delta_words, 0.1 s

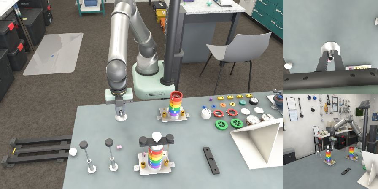R -97 655 619, 0 100 0, 100 0 10, 15. Camera 789, 0 66 75, 100 0 0

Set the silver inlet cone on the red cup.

R right 43 up 20 away 15 tipaway 0 close 15
